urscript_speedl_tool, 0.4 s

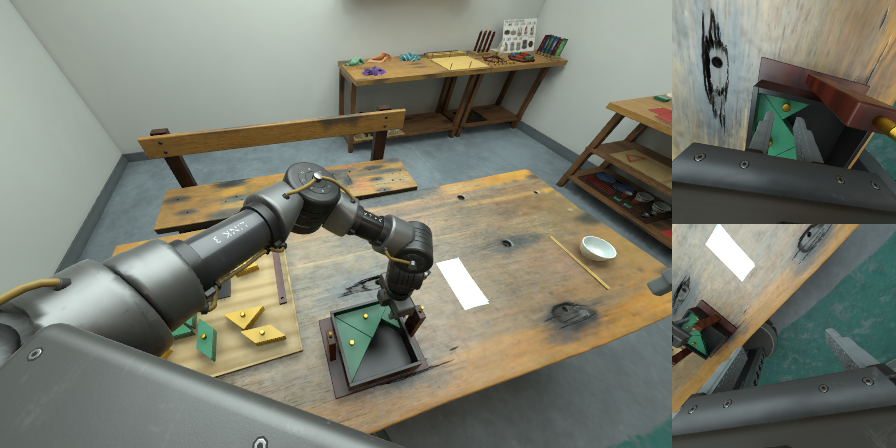R 548 339 162, 0 100 0, 96 0 -28, 110. L 153 683 289, 0 100 0, 27 0 -96, 28. Base. Head 16 48. Camera 1548, 0 74 67, 100 0 0

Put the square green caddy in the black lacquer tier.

speedl(in_tool([0.000, 0.000, 0.000, 0.00, 0.00, 0.00]), a=5) # right
rq_move(0) # right
speedl(in_tool([-0.193, -0.035, -0.012, 0.00, 0.00, -0.23]), a=5) # left
rq_move(189) # left
set_base([0.000, 0.000, 0.000])
set_head([0.00, 0.00])
